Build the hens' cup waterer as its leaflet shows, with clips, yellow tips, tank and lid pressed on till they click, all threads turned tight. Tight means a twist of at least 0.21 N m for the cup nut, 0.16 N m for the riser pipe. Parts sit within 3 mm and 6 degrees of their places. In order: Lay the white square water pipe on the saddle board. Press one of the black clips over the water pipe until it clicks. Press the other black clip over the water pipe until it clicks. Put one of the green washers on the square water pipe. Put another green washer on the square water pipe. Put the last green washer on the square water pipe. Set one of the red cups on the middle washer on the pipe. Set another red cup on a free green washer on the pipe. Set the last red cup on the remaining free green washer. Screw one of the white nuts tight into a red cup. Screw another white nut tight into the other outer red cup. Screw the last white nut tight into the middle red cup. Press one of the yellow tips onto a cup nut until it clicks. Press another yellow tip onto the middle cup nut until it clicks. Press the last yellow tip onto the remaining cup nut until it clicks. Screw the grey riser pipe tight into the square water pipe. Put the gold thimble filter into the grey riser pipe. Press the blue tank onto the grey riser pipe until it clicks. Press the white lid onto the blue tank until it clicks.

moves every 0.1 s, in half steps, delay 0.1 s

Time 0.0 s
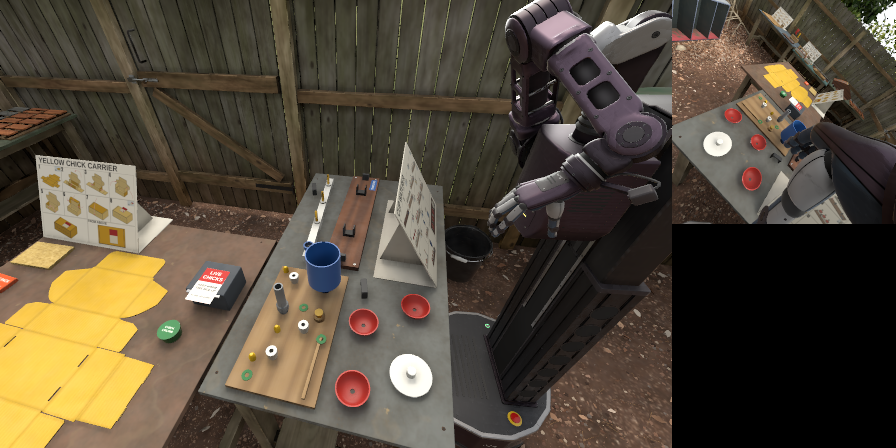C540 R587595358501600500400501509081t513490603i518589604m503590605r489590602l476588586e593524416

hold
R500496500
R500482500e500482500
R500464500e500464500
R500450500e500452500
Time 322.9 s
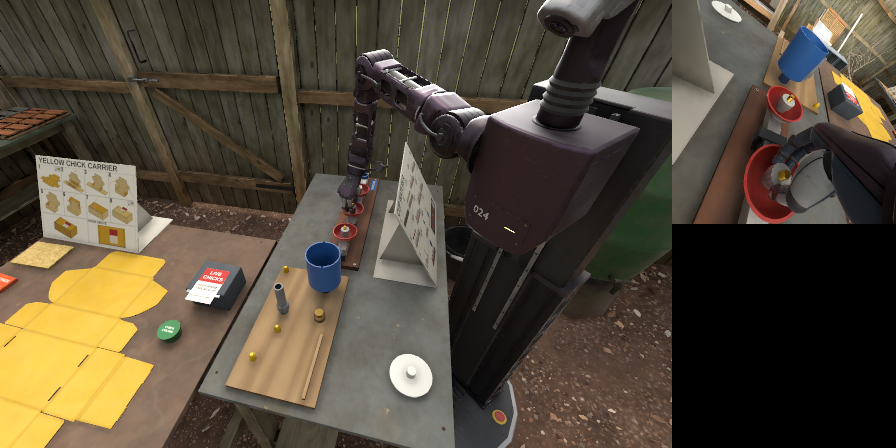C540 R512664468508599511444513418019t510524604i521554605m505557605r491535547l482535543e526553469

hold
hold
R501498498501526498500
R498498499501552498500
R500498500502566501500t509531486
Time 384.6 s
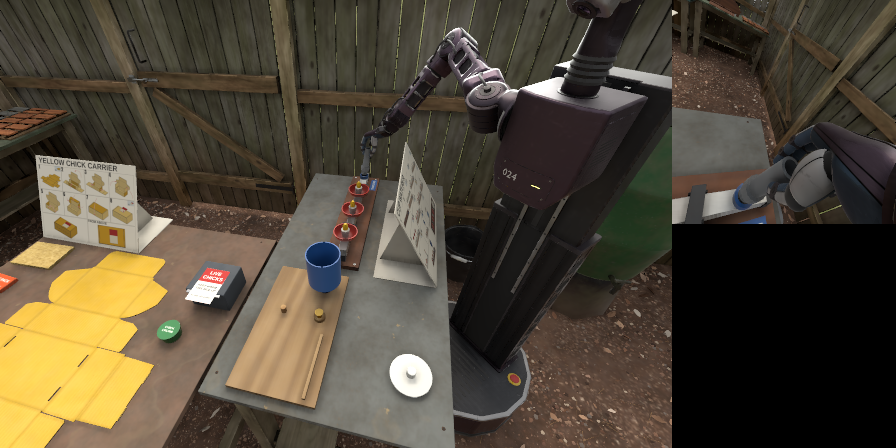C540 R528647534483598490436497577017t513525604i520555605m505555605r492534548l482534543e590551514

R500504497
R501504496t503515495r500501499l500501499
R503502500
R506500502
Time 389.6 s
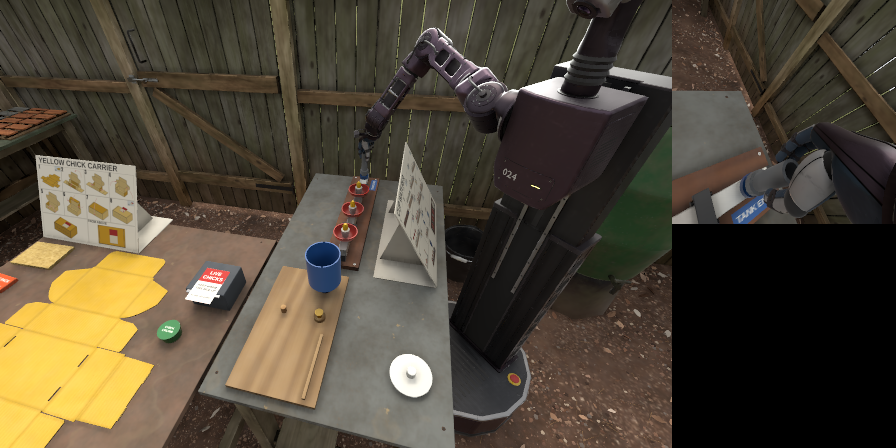C540 R524650531505599487461514591032t512518604i520562605m505562605r491534551l482534546e572549510

R498498499492444494500l500500501
R497498500494448495500r500500502l501500501
R497498498496444495500r500500502
R498500496498438493500l500500501
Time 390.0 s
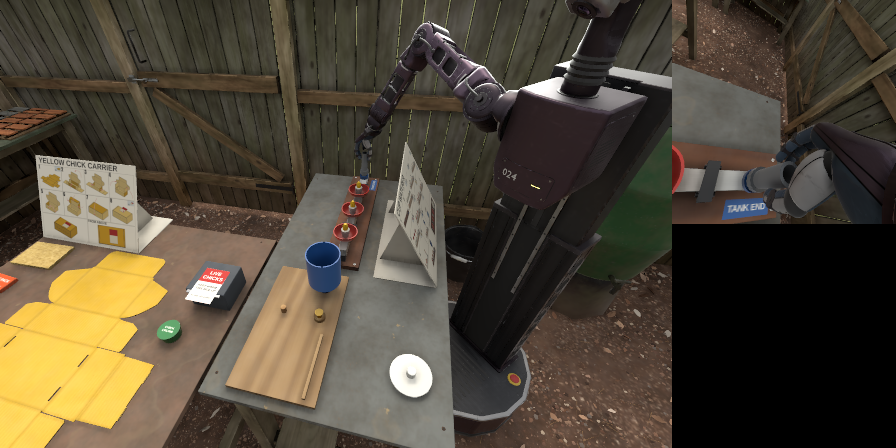C540 R524650532516598486427521565032t513517604i520562605m506562605r491534553l482533548e567545508

R499500494498434493500r500500502
R498500493496426495500
R499498494498408499500
R502500494498396499500
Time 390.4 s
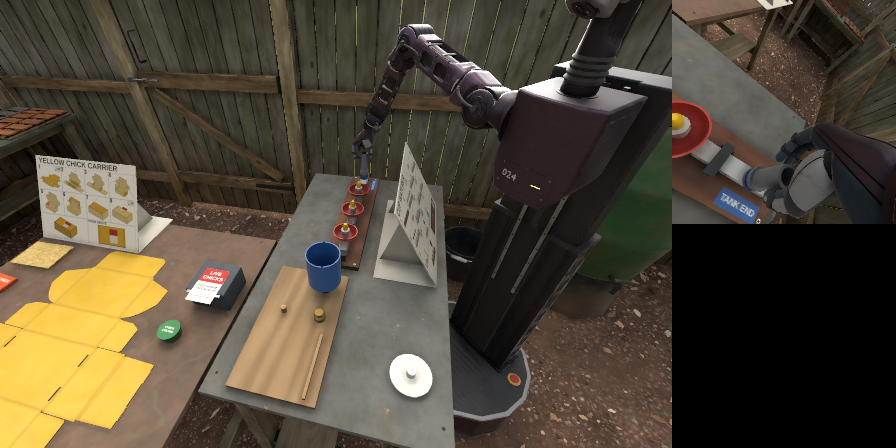C540 R524650532525597494406526524032t513517604i520562605m506562605r492534555l481533549e556544503

R502500494500390500500
R502500491500390500500
R502498491500392500500
R503498492500400500500
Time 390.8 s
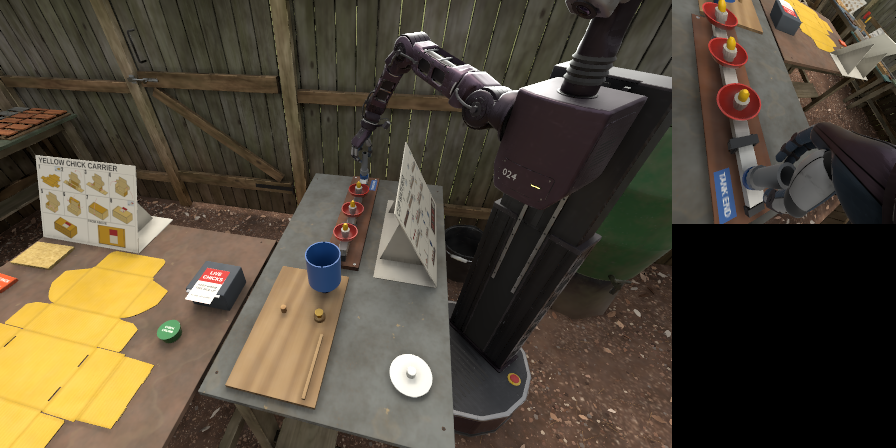C540 R524650531522597513416526452032t513517604i520562605m506562605r492534556l481533549e554550503

R504498495500410500500
R502500497500426500500
R502500497500442500500
R502500497500460500500
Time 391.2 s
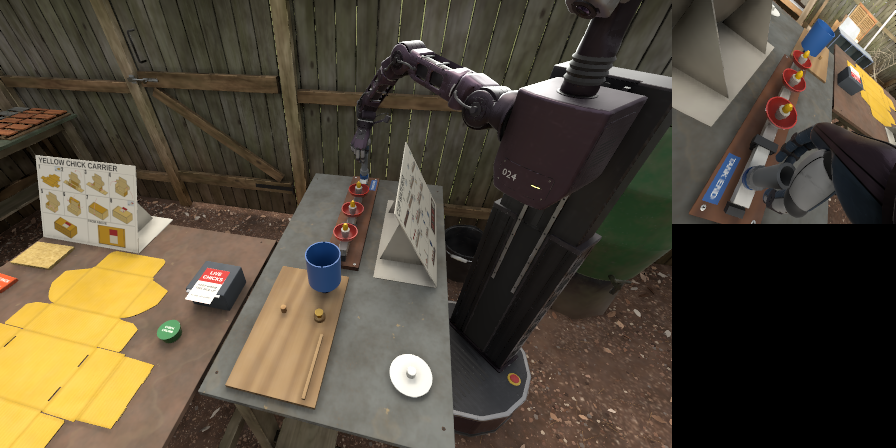C540 R524650531510597524462526411032t513517604i520562605m506562605r492534556l481533549e553555504

hold
R500498497501496498500
hold
hold
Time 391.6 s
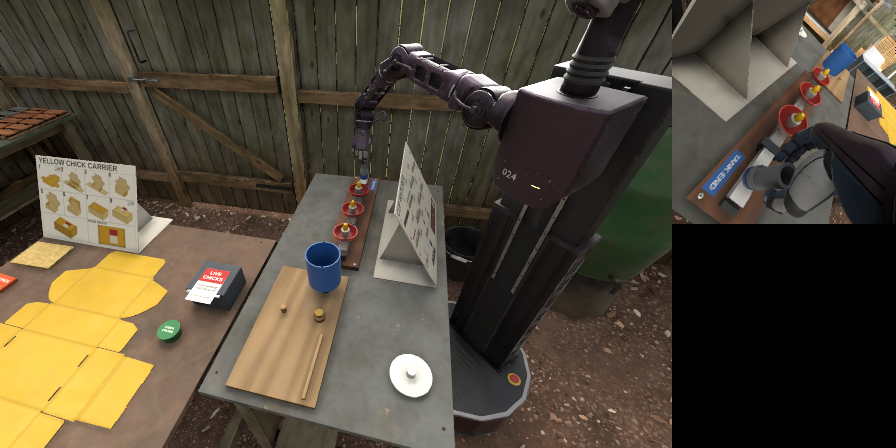C540 R524650531506597525479526406032t513517604i520562605m506562605r492534556l481533549e552556504

Rt500505500i500495500m500495500l501499501
R501500496500502500500t500501500i500499500m500499500
R501500496500504500500t500506499i500498499m500497499r500500499l501500500
R500498497500512500500t500501500i500496500m500495500r500500499
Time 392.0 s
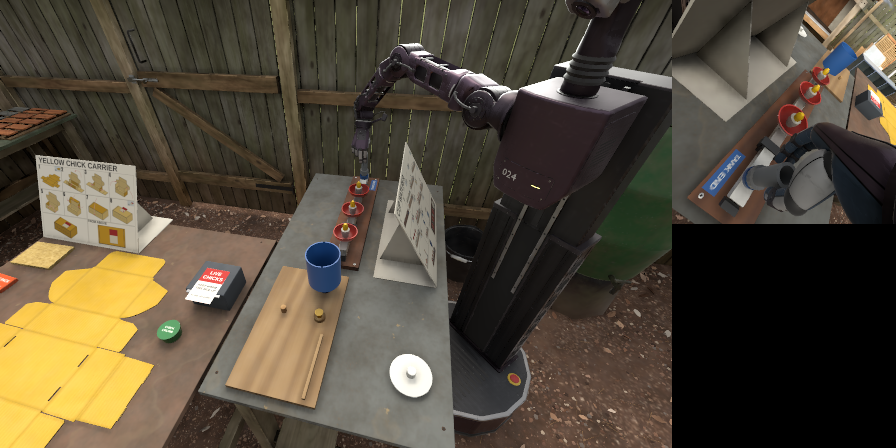C540 R524650531506596526478526406027t513520604i520559605m506559605r492534556l482533550e552556503

R498498499500530500500t500498500i500496500m500496500r500501500
R498498499500550500500m500496501r500500501
R498498499500580500500i500496500m500496500
R497498500502604501500t500503500i499500500m499500500r500499500
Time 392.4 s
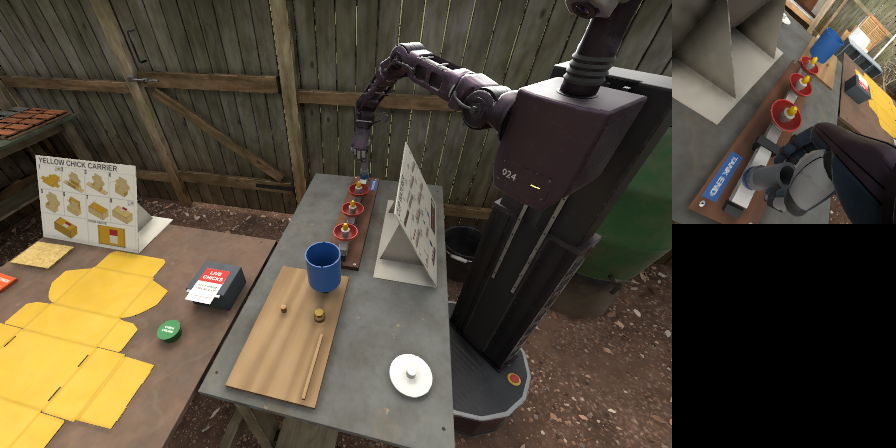C540 R524650531511597524460526412025t512519604i520556605m506555605r492534555l482533550e553555504

R499500502502616501500t501509499i500498500m499498499r500500498l500500499
R499500502500616500500t501514498i499496499m500496498l500500498
R499498502500616500500t501513497r500500497
R499498502502616501500t502513497i499493498m500493498l500500498
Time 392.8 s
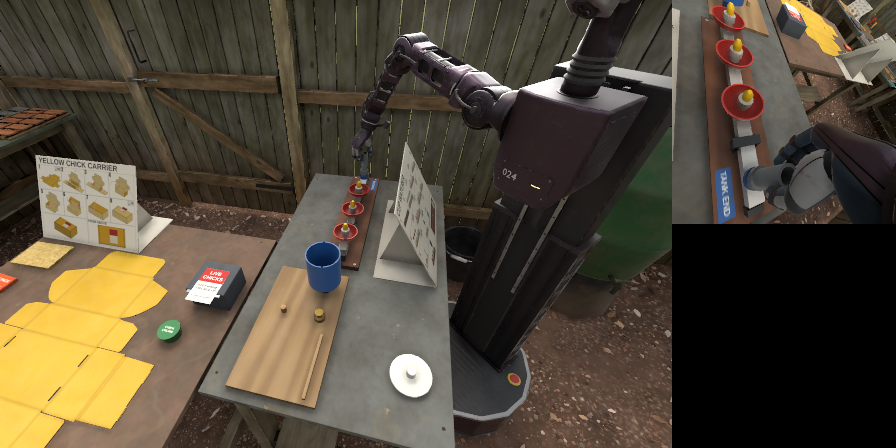C540 R524650532525596509410526465020t512521604i520554605m505554605r492534554l482533549e554549503

R502498501502616501500r500500498l501500498
R503498500500616500500t503512497m499492497r500500498
R503500500500618500500r500500498l500500498
R504500501500616500500e483494487
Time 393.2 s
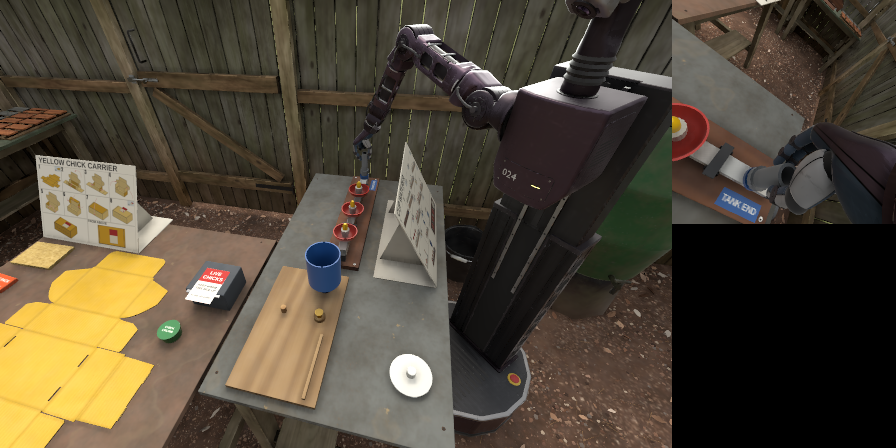C540 R524650532523597488414526544019t511522604i520554605m505554605r492533552l483533546e556544502

R506498499502616501500t504512497r500500498l500500498e472498481
R504498498503616500500
R505500496501618498500
R506500495498616499500r500501498l500501499
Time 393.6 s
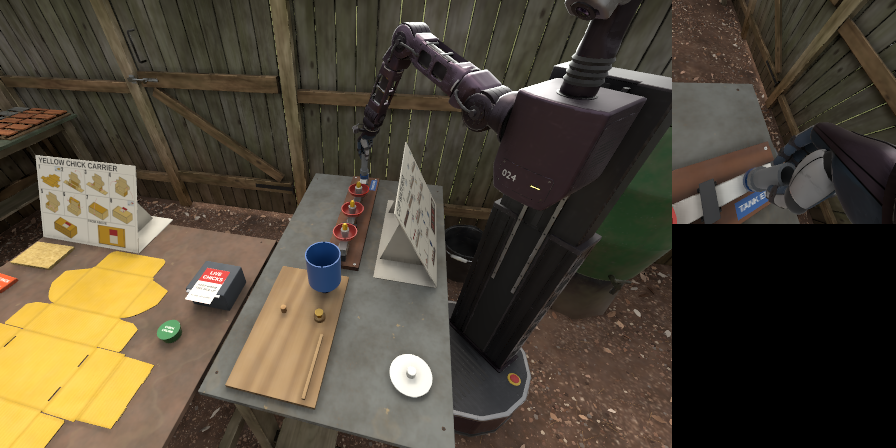C540 R524650532506597476475525593019t512522604i520554605m504554605r492533550l482533544e552542499

R506500492499616502500
R505500494500616500500
R503500492500618500500
R502498491500616500500
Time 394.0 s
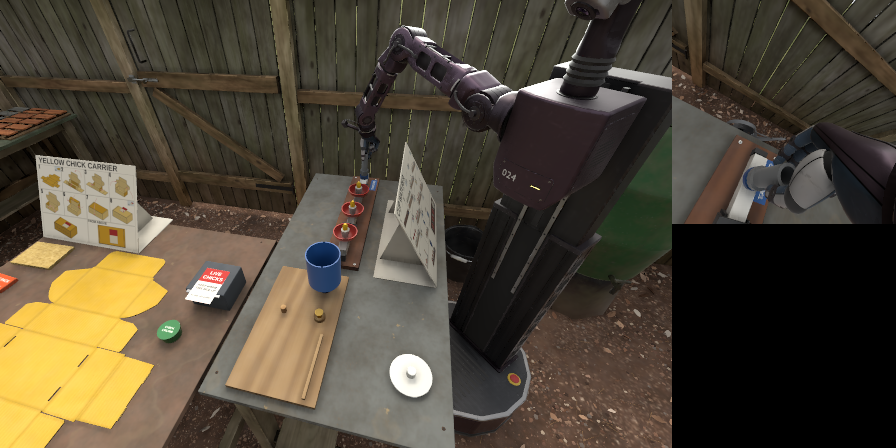C540 R525650532486597479552526581019t513522604i520554605m504554605r492534548l482534543e551546500

R500500493500616500500
R499500492500614500500
R499498492499606502500
R498498493499588502500t501512497m501494498r500501499l500501499
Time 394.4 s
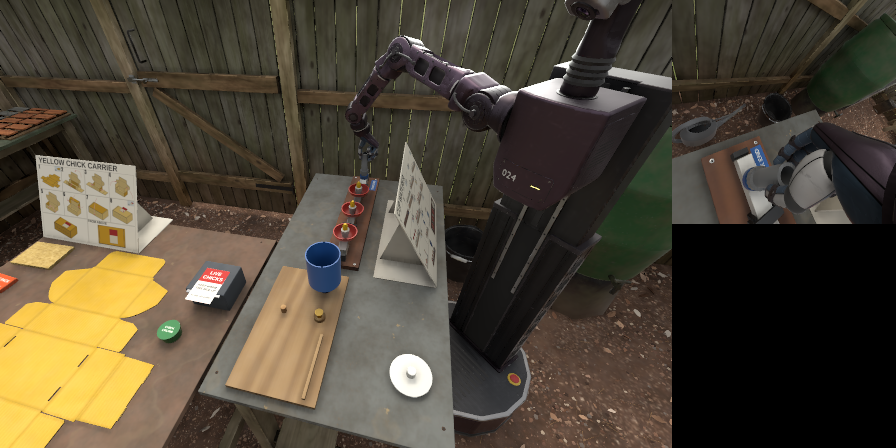C540 R525650532475597496596525516019t513522604i520554605m504554605r492534548l482534543e550552501

R499500494500554500500
hold
R500498497502502501500
Rr499501500
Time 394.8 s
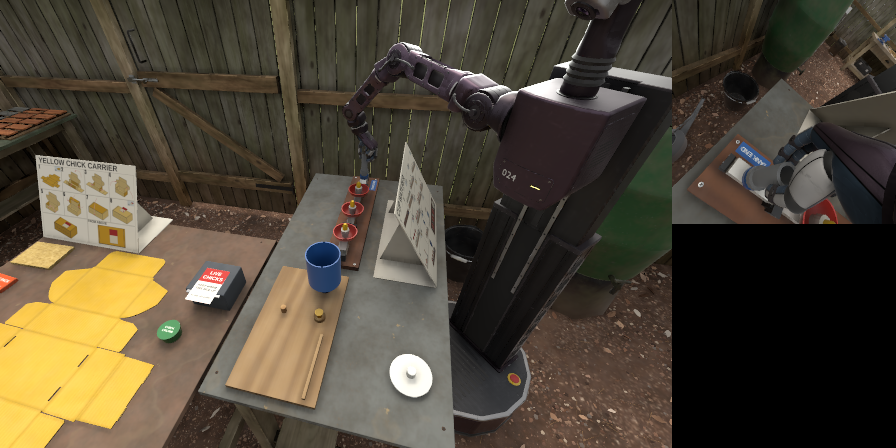C540 R525650531476597506594525475019t513522604i520554605m505554605r492535547l482535542e550555502

hold
Rt500506499i499496499m500497499
R498500499500496500500t499500500i500499500m500499500r501499500
R498500499500484500500t500498500i500502500m500502500
R501500498500464500500t500496500i500504500m500504500
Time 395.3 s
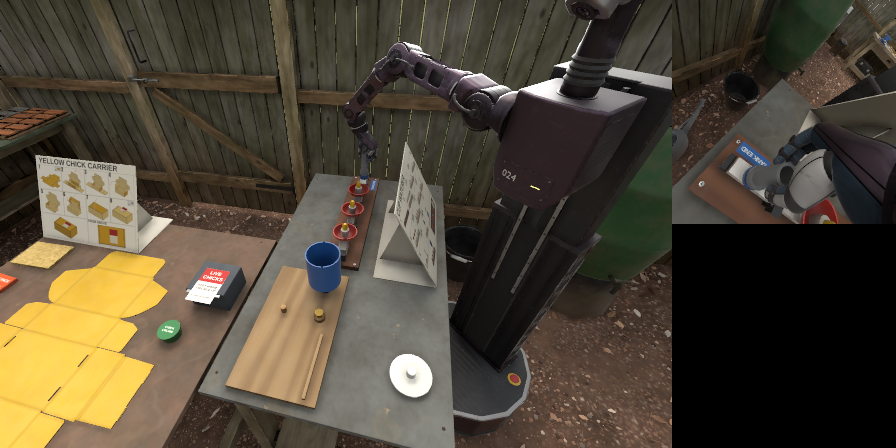C540 R525650531475597506594525476020t513521604i520554605m505554605r491535547l482535542e550555502

R502498501502434501500t500496500i500505500m500505500
R500498503502404501500t500497500m500504500
R500498503500384500500
R499498502500378500500i500502500m500502500r500499502l500499502
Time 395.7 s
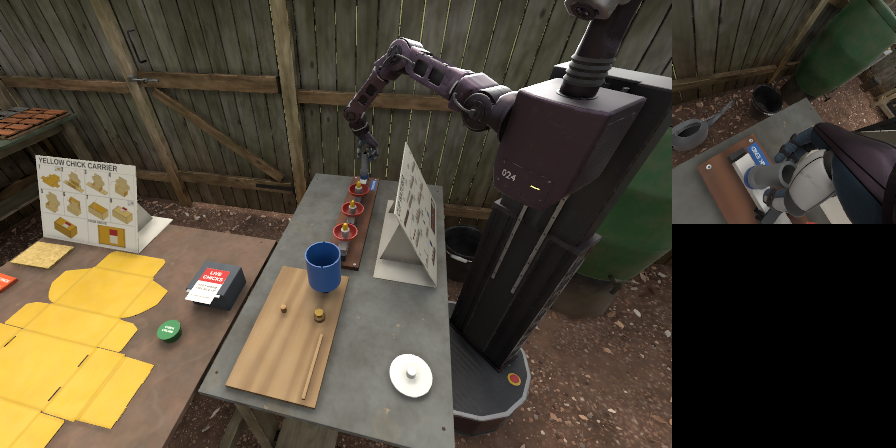C540 R525650532474597495595526518029t513517604i520559605m505559605r492535547l482535542e550552501

R499498502500378500500m500502500r499499505l500498504
R497500500500378500500r499499504l500499503
R497498500500378500500l501498503
R496498499500378500500r500501503l501499504
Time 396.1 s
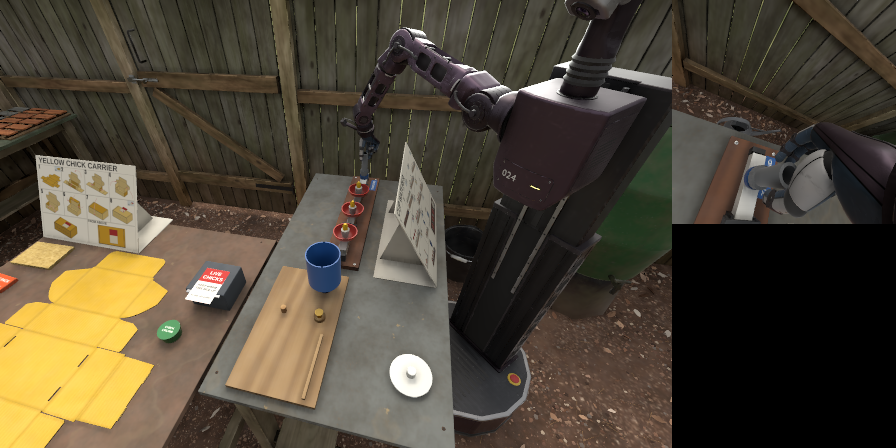C540 R525650532488597477547526585032t513517604i520561605m506561605r492533551l482534546e551546500

R496498499502376501500r500501503
R495500496502378501500r500501503
R496498495500378500500r500500502
R498500493500378500500l500500501
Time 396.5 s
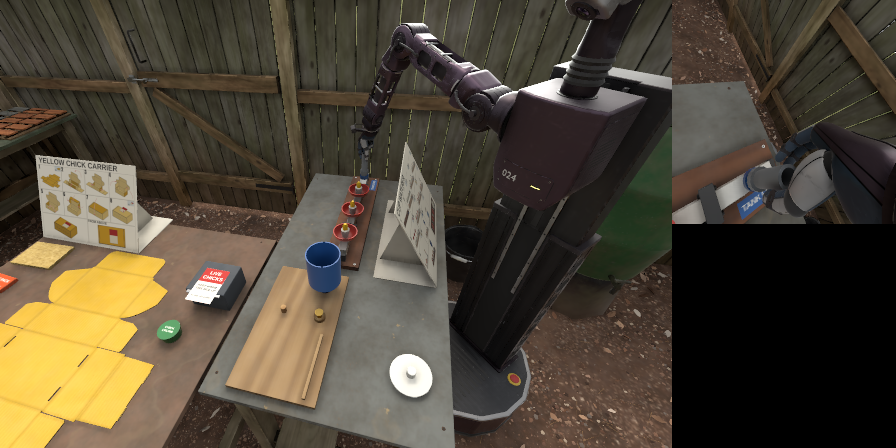C540 R524650532509597476465526590032t513517604i520561605m506561605r492534554l482533549e552543499

R498500493500378500500
R498500493500378500500
R500498493500376500500
R500500490500376500500
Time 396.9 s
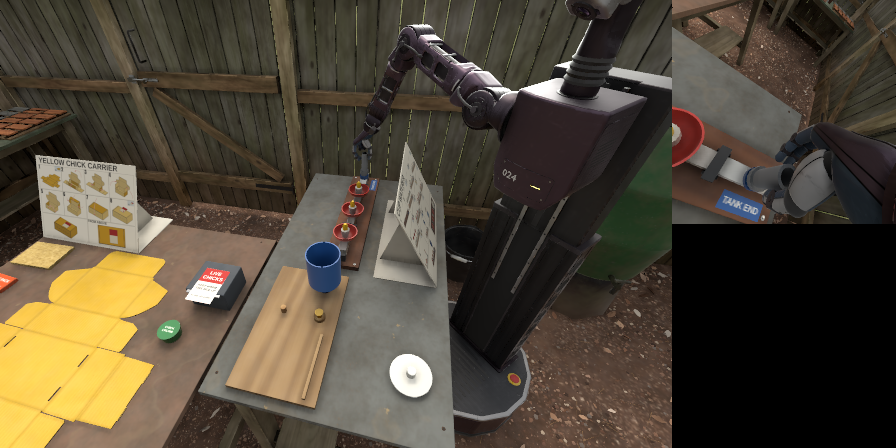C540 R524650532525597492408526531032t513517604i520561605m506561605r492534555l482533550e557545503

R502500491500376500500
R502500494500380500500
R502498494500378500500
R503498492500378500500
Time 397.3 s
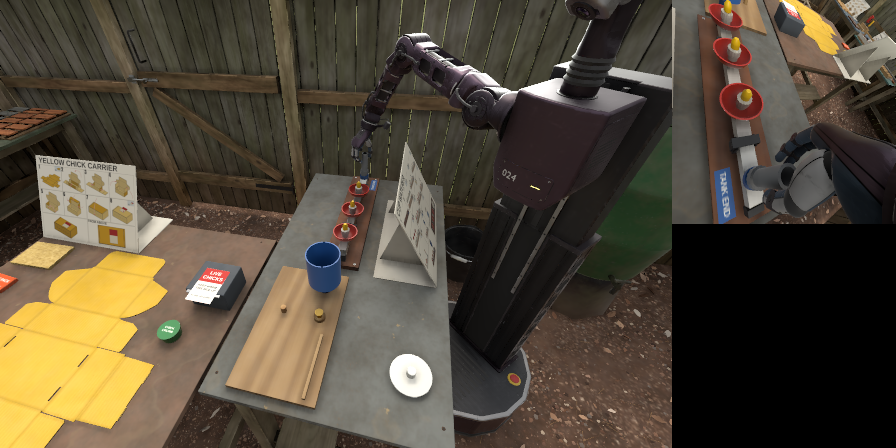C540 R524650531522597514418526449032t513517604i520561605m506561605r492534555l482533550e555551504

R505500494498378499500
R505500496501378498500
R505500496501376498500
R505498496500378500500
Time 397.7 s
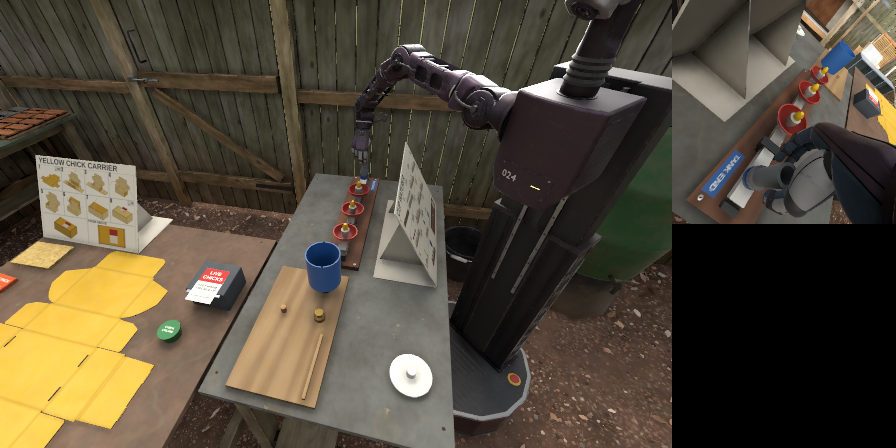C540 R524650531503597526488526404032t513517604i520561605m506561605r492534555l482533550e553557504

R506498499500378500500
R506500499500378500500
R504500501501378498500
R503498502501378498500
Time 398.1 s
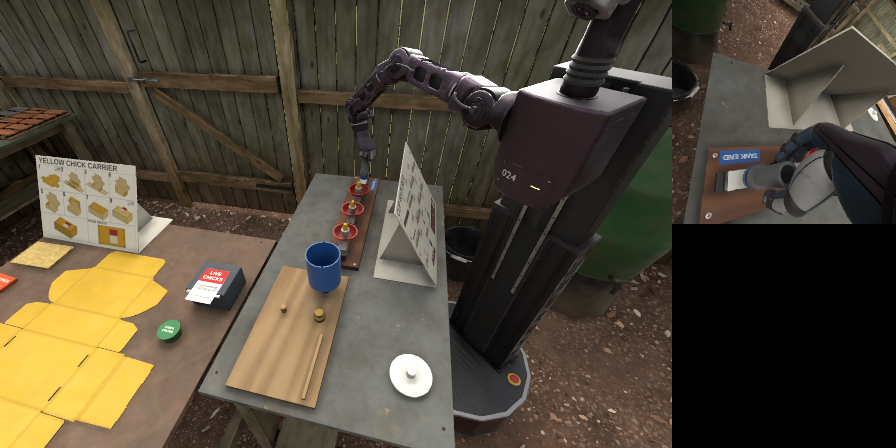C540 R525650531482597519565526429032t513517604i520561605m506561605r492534555l482533550e551558503

R503498502500376500500
R502498501500376500500e509478502
R500498503502378501500
R499498504502380501500
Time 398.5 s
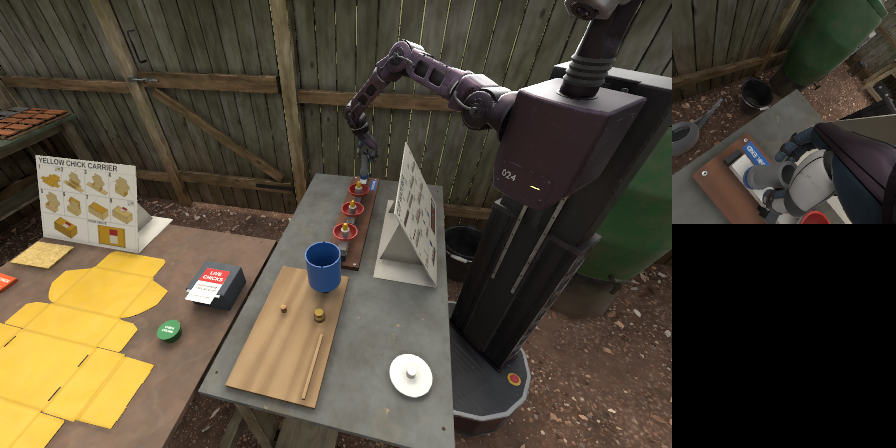C540 R525650531474597498596526506032t513517604i520561605m506561605r492534555l482533550e552554503

R500498503500386500500
R497498500500396500500
R498498499500426500500
R501498498501466498500
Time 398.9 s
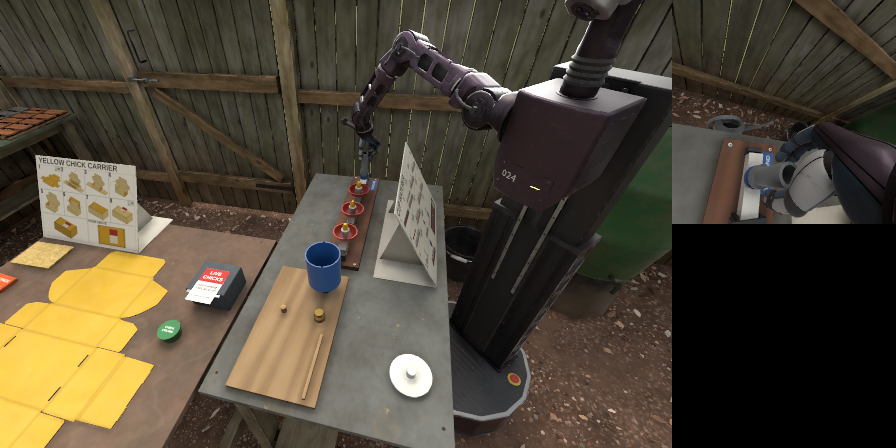C540 R525650532483596480562526574032t513517604i520561605m506561605r492534555l482533550e554548502

hold
R500500497502500501500
hold
hold
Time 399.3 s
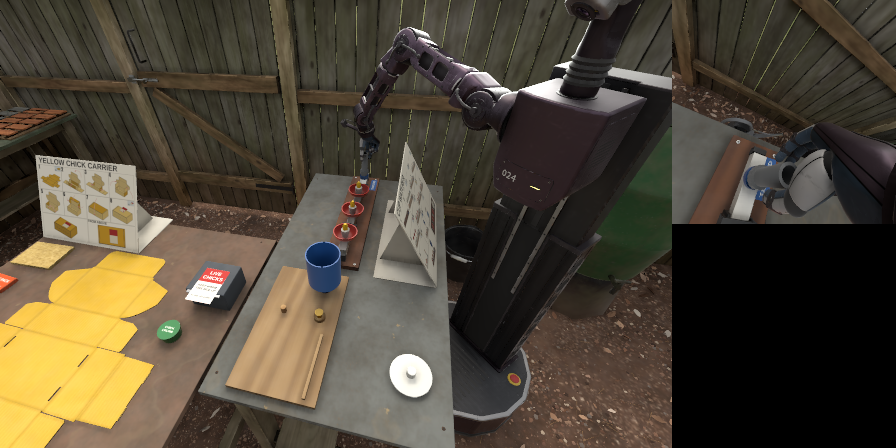C540 R525650532487597478550526583032t513517604i520561605m506561605r492534555l482533550e554547502

Rt500505500i500495500m500495500
R501498498500502500500
R501498498500506500500t500505500i500495500
R500498497500512500500t500504500i500495500m500495500
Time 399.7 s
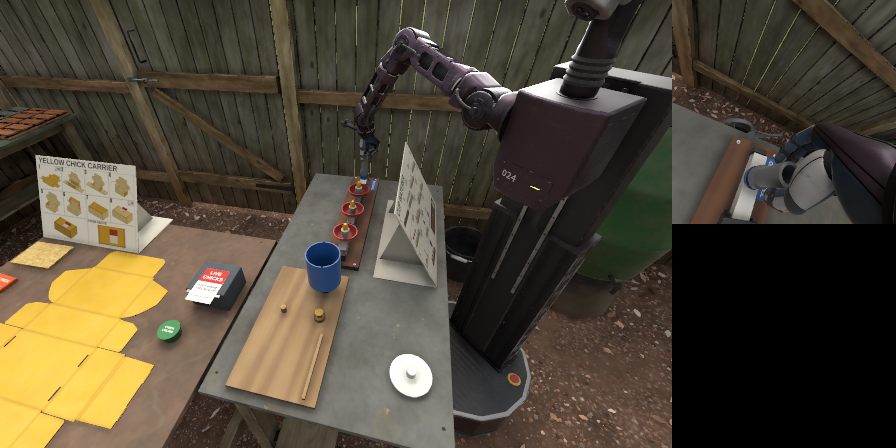C540 R525650532486597478550526583025t513520604i520558605m505558605r492534555l482533550e554547502

R501500496500530500500t500504500i500495500m500495500
R501500496500550500500t500503499i499498499m500498499
R502500494500582500500t501509498i499497499m500497498r500500498l500500498
R503500492500608500500t502513496i498496498m499495497l501500498
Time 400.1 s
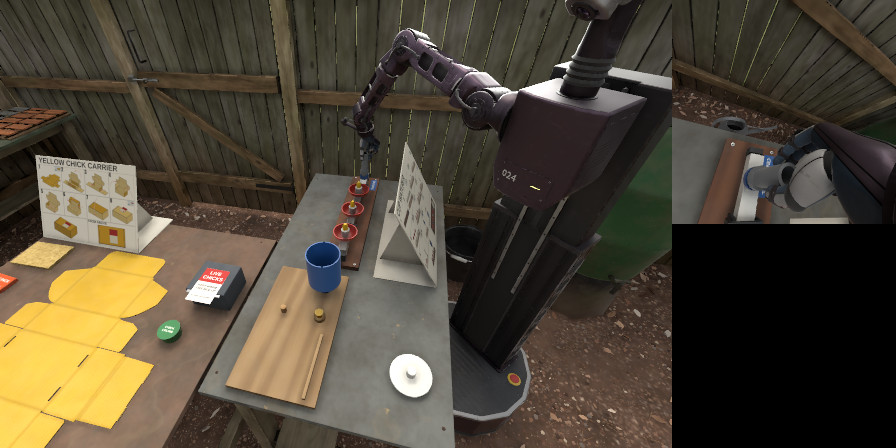C540 R525650532482597481566526571021t512522605i521554606m506556606r492534555l482533550e553548502

R502500491500618500500r500500497
R500500493500622500500t503512497i499493499m499492498l501500498
R499500492500622500500i499492498r500500498
R499500492500624500500r500500498l500500498
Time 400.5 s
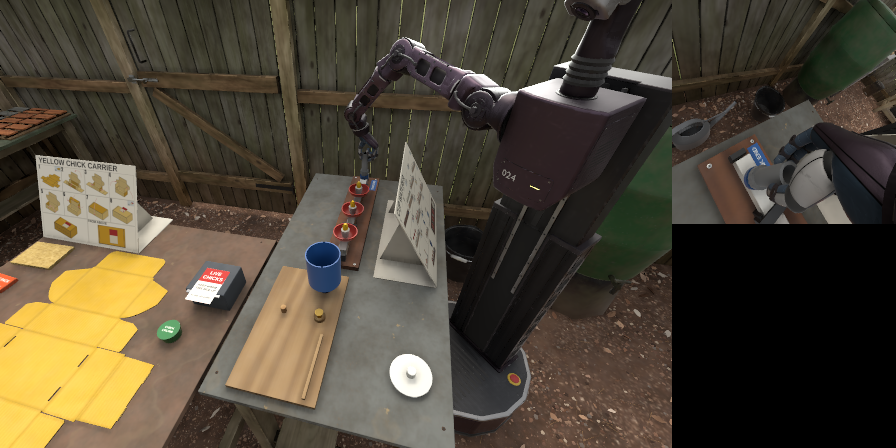C540 R525650532474597500597526502019t512524604i520555605m505556605r492534553l483533548e552554503

R496500492499622502500i499493498r500500498l500500498
R496500492499620502500
R495500494502620501500t501513496i499494498r500500498l500500498
R494498495502622501500
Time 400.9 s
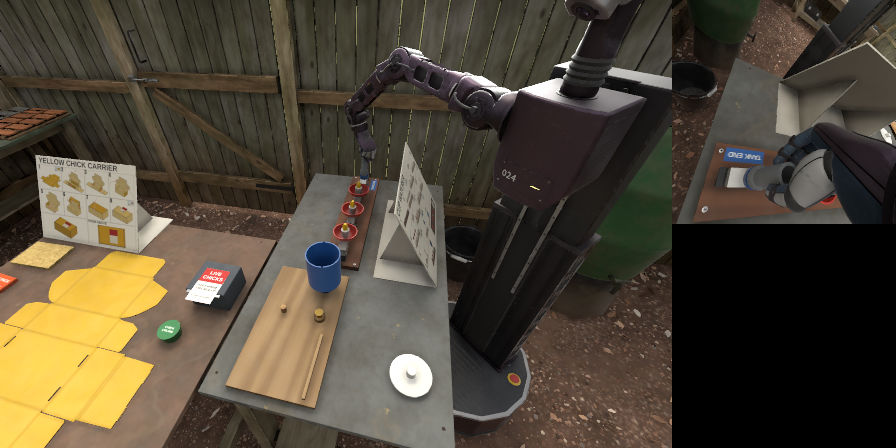C540 R525650531483597519563526426019t513523604i520554605m505555605r492534551l483533546e551559503

R495498496500624500500
R495500496500624500500m500495498r500501498l500501499
R494498498502622501500
R496498499502622501500
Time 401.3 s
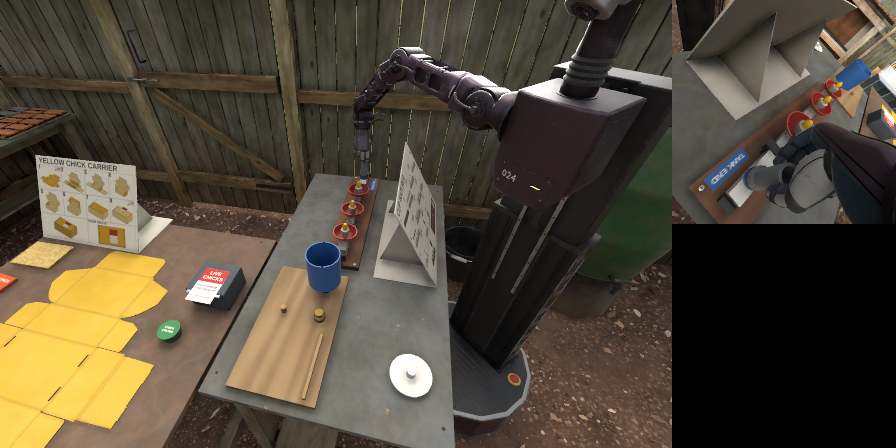C540 R524650531505597525484526405019t512522604i520554605m505554605r492534549l482533544e553557504

R497498500500622500500
R497498500500624500500e516470502
R498498503502622501500
R499498502502622501500
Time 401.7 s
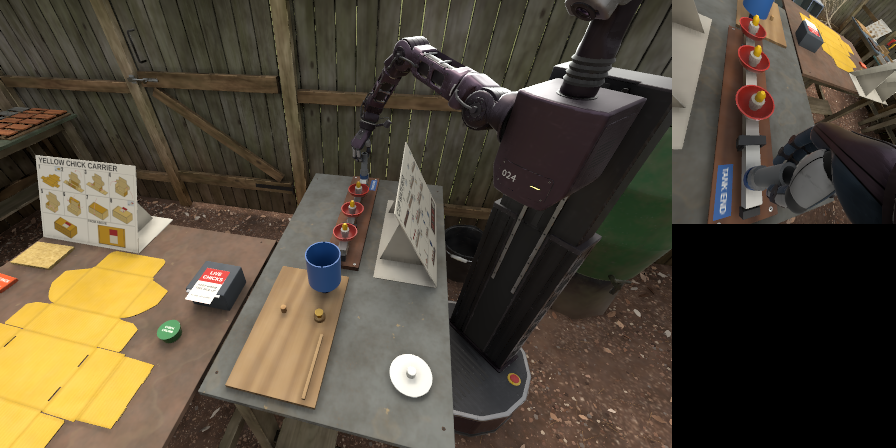C540 R524650531523597513417526452019t511523604i520554605m504555605r492535548l482534543e555551504

R500498503500622500500
R500500503500622500500
R503500502500620500500t504513497m501493498r499501499l500501499
R504498501501622498500
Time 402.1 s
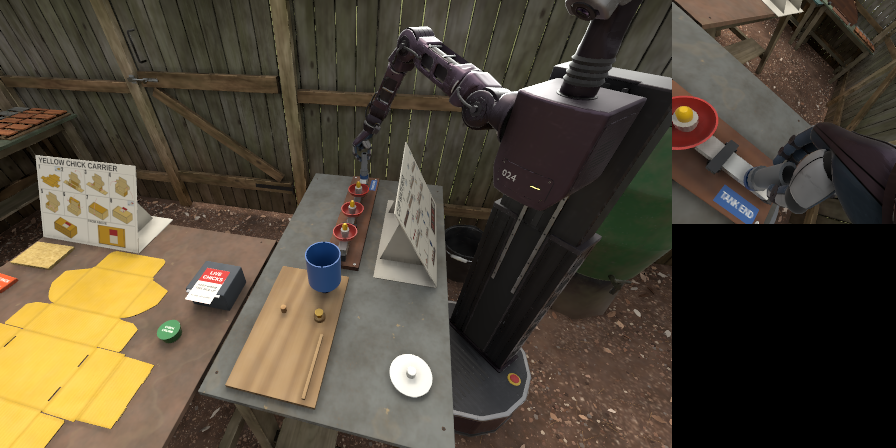C540 R524651532524597491409526533019t511523604i520554605m504555605r492535548l482534543e557545503

R504498501501622498500
R506500499503622500500
R507500498502622501500
R508500496500622500500
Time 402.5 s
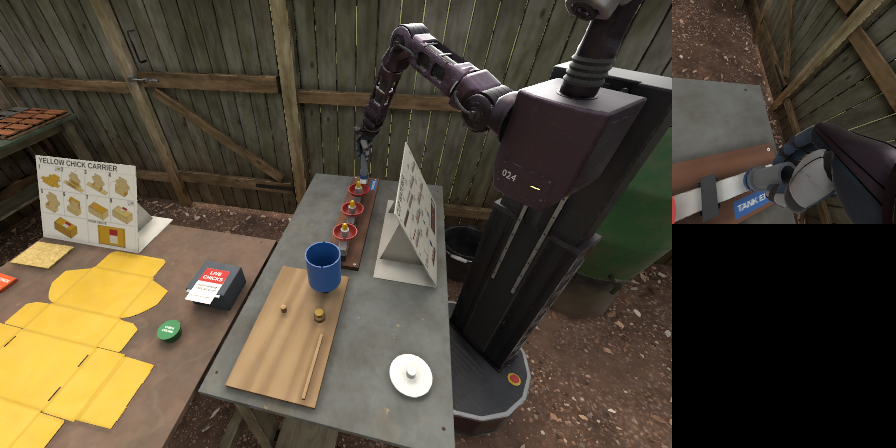C540 R524650532509597476467526591019t513522604i521554605m506554605r491536547l482535543e551543498

R506500495498622499500
R505500494500624500500
R503500492499622502500
R502500494499622502500
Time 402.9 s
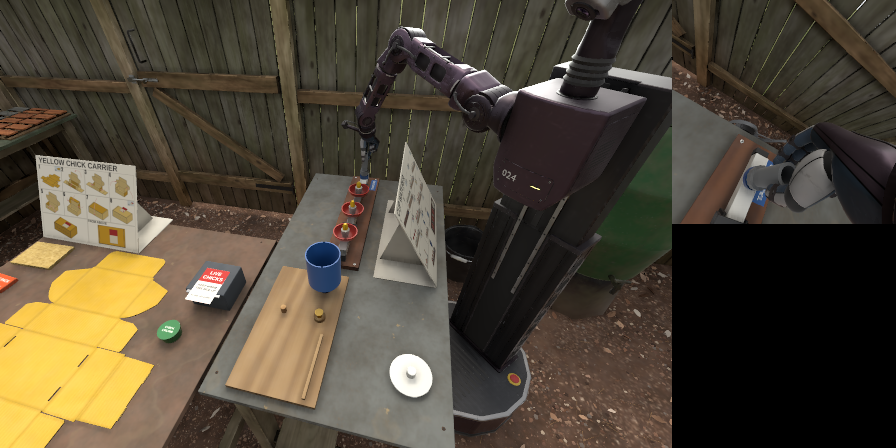C540 R525651532487597478549525583019t513523604i521554605m506555605r491536547l482535542e550546499

R500500493500622500500
R500500493500620500500
R499500492500608500500
R499500494499590502500
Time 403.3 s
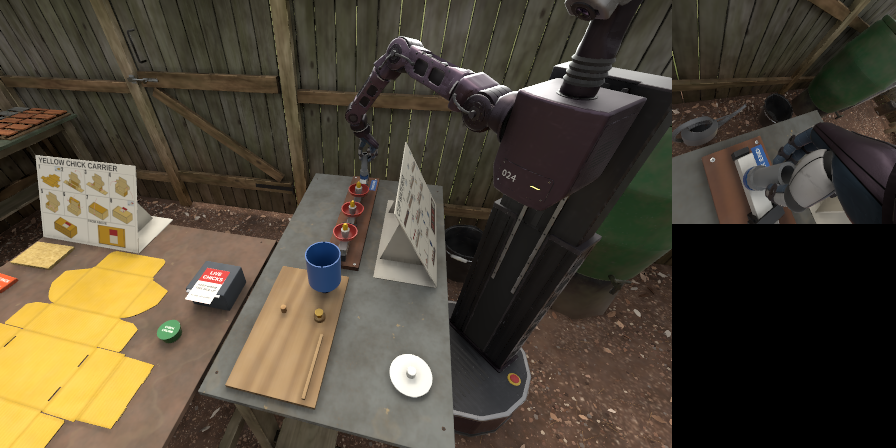C540 R525651532475597496595525517019t513523604i521554605m506555605r491536547l482535542e549552501

R499500494500554500500
R500498497502520501500
hold
hold
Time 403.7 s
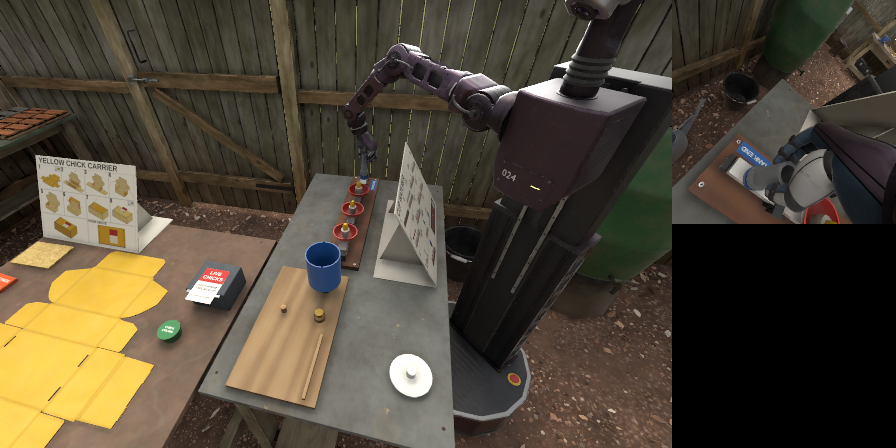C540 R525651531476597506594525475019t513523604i521554605m506555605r491536547l482535542e549556501

R500500497500498500500t501510497i499496499m499495497
R500500497500492500500t500503499i500499499m500498499
R501498498500474500500t500499500i500501500m500501500
R500498500502450501500t500497500i500503500m501503500
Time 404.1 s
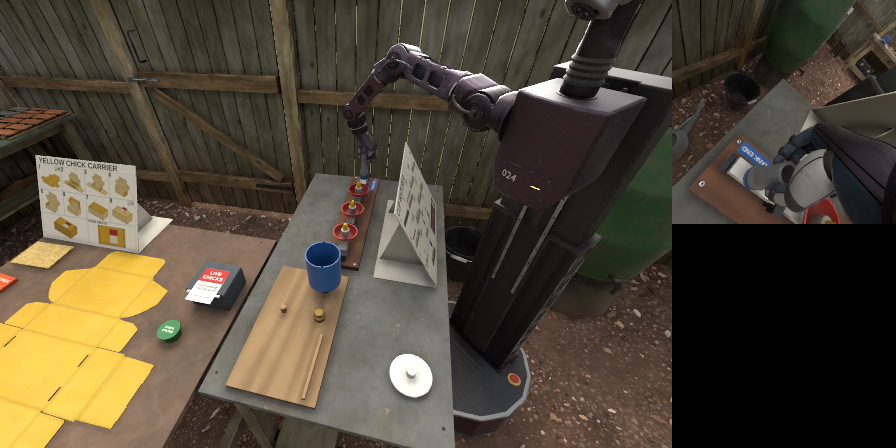C540 R525651531475597506594525477020t513523604i521555605m505555605r491536547l482535542e549556501

R502498501502420501500t500495500i500505500m500506500
R500498503500396500500t499495500i499506500m500507500r500500503l500500501
R500498503500384500500t499497500r500499503l500499504
R499498502500380500500m500502500r500499506l500499503
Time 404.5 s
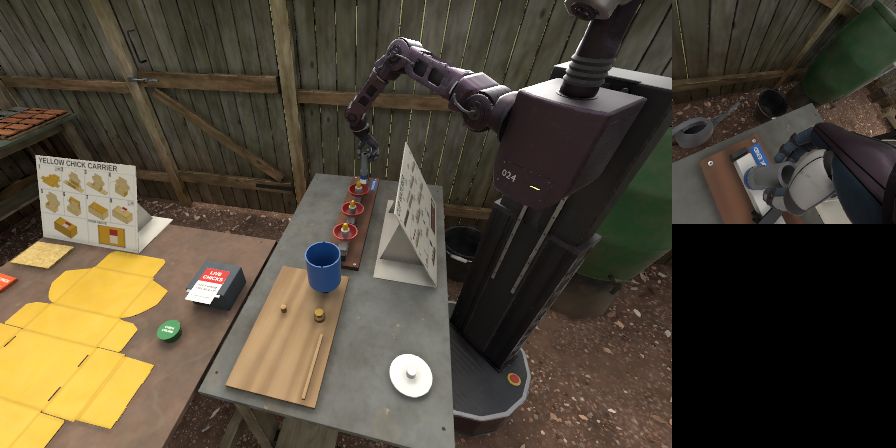C540 R525651532475597493593526527029t513518604i521560605m506560605r491535547l482535543e550552501

R497498500500382500500r500500504l501499505
R497500500500382500500m500499500r500500503
R496500499500384500500r500500502l501499503
R496498499500382500500
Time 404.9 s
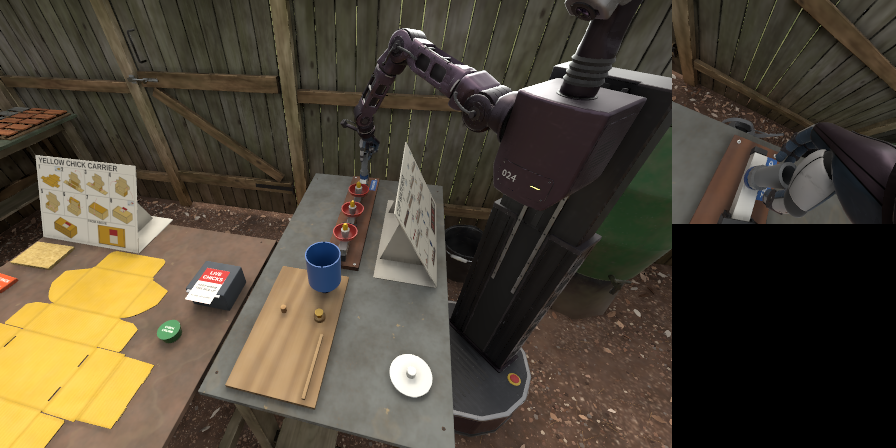C540 R525651532489597476541526588033t513517604i520562605m506562605r491535553l482533548e551546499

R496498499502382501500r500500501l500500501
R497498498502382501500r500500501l500500501
R496498495500382500500
R498500493500382500500r500499501
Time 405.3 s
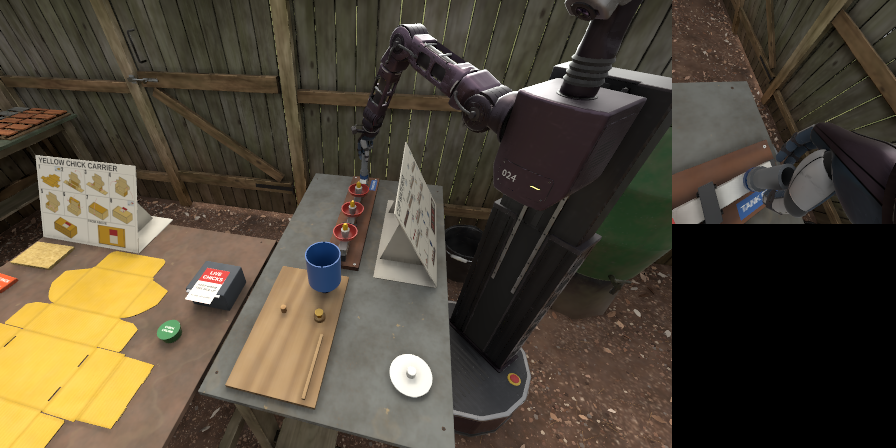C540 R524651532510597477461525589033t513517604i520562605m506562605r491535555l482533550e552543499

R499500494500382500500
R498500493500382500500
R499500492500384500500
R499500492500384500500
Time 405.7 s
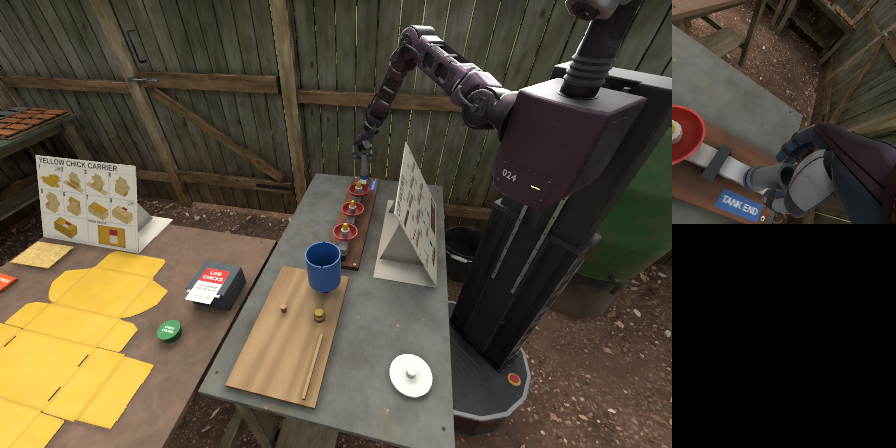C540 R524651532525597492408526529033t513517604i520562605m506562605r491534556l482533550e558546504

R500498493500382500500
R503498492500382500500
R503498492500382500500
R503500492500382500500
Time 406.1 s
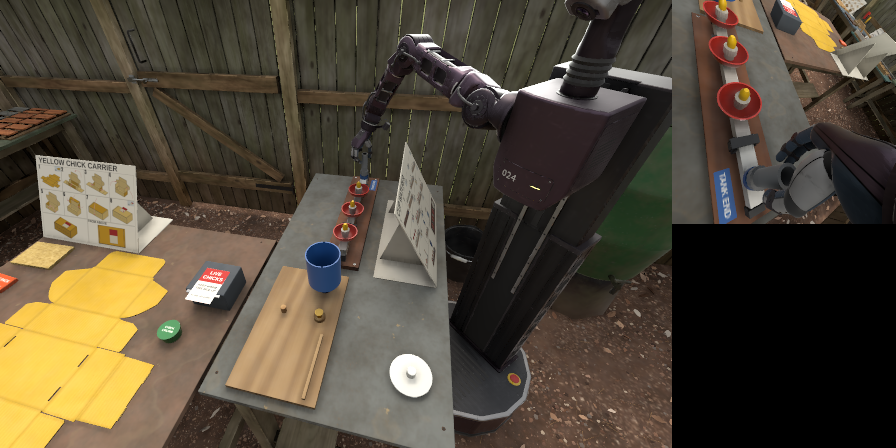C540 R524651531522597513417526451033t513517604i520562605m506562605r491534556l482533550e557551505

R502500494500382500500
R504500495501384498500
R505500496501384498500
R507500498500382500500
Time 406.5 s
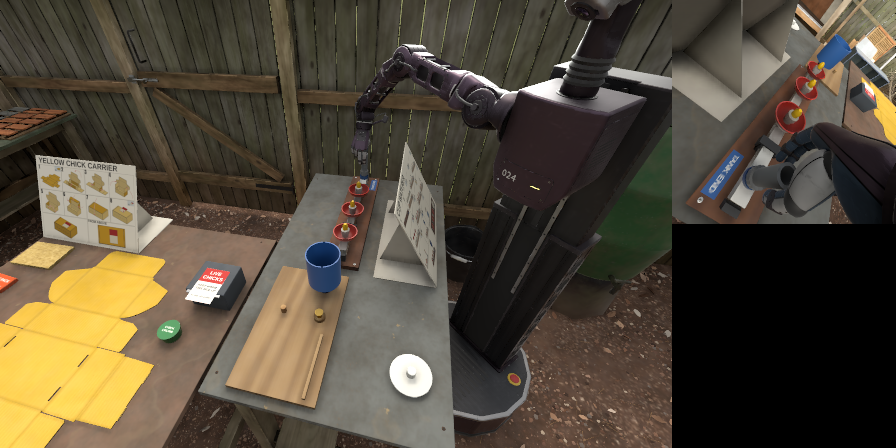C540 R524651531505597526482526405033t513517604i520562605m506562605r491534556l482533550e554557505

R506498499500384500500
R506498499501382498500
R506498499501382498500
R504498501500382500500
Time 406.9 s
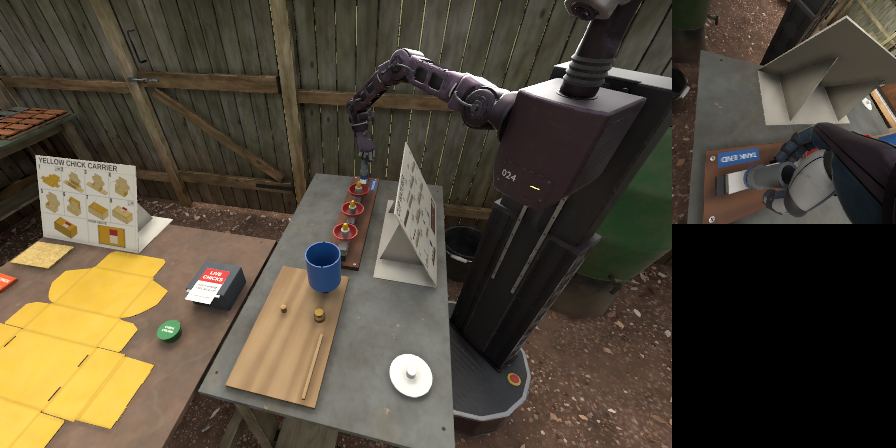C540 R525651531484597521559526423033t513517604i520562605m506562605r491534556l482533550e552559504

R502500501500384500500
R500500503500386500500
R500498503501394498500
R502498501500410500500
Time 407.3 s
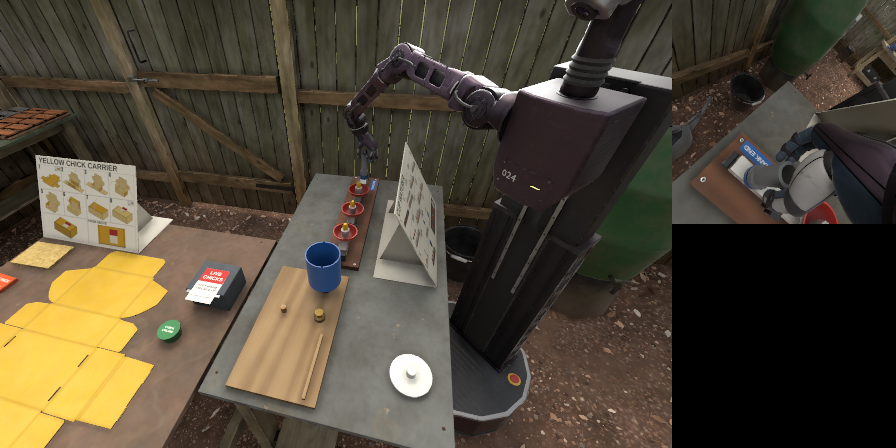C540 R525651531474597502596526492033t513517604i520562605m506562605r491534556l482533550e552556503

R501498498502446501500
R500498497502480501500
hold
hold
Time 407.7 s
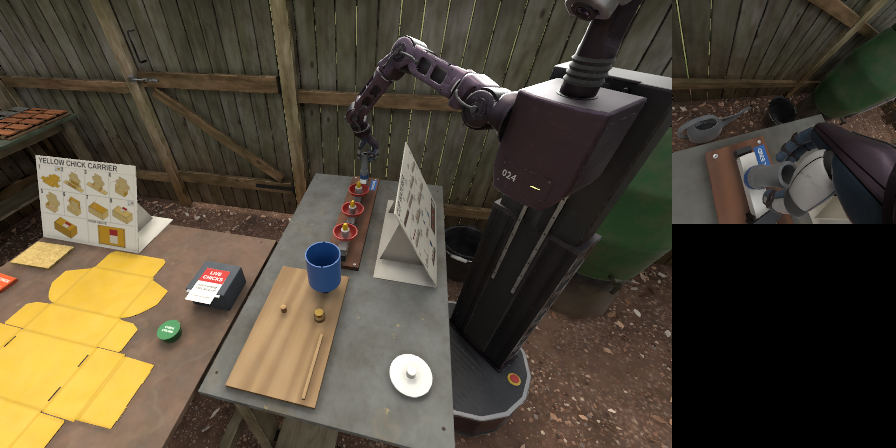C540 R525651531475597491591526533033t513517604i520562605m505562605r491534556l482533550e553552503

hold
Rt500512500i500489500m500488500
R501500498500502500500
R501500498500506500500t500508500m500492500
